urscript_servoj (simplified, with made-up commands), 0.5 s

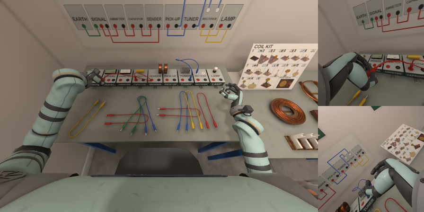R joints -15 23 5 131 16 -24 111, 431 -297 198, 77 64 -1, 64 -77 0, 11, tips 14 23 91, 14 57 91, 5 36 62. L joints 19 44 -7 125 55 -102 112, 492 286 169, 34 -38 -86, -77 -64 -3, 0, tips 15 -30 89, 16 -46 91, 5 -38 53. Torso joints 285. Base. Head 0 55. Camera 104 0 577, 50 0 -86, 0 -100 0
right: servoj([-0.2667, 0.4091, 0.0850, 2.2779, 0.2817, -0.4105, 1.9331])
right: rq_move(220)
right: set_thumb([0.014, 0.023, 0.091])
right: set_index([0.014, 0.057, 0.091])
right: set_middle([0.005, 0.036, 0.062])
left: servoj([0.3234, 0.7594, -0.1146, 2.1865, 0.9528, -1.7776, 1.9593])
left: rq_move(255)
left: set_thumb([0.015, -0.030, 0.089])
left: set_index([0.016, -0.046, 0.091])
left: set_middle([0.005, -0.038, 0.053])
set_torso([0.285])
set_base([0.000, 0.000, 0.0000])
set_head([0.0006, 0.9616])

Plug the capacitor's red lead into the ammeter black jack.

right: servoj([-0.2673, 0.4092, 0.0855, 2.2793, 0.2822, -0.4111, 1.9335])
right: rq_move(219)
right: set_thumb([0.015, 0.023, 0.090])
right: set_index([0.014, 0.056, 0.091])
right: set_middle([0.005, 0.037, 0.063])
left: servoj([0.3356, 0.5874, -0.1112, 2.0511, 0.6634, -1.3199, 1.9031])
left: set_thumb([0.018, -0.048, 0.078])
left: set_index([0.020, -0.028, 0.077])
set_head([0.0001, 0.9595])
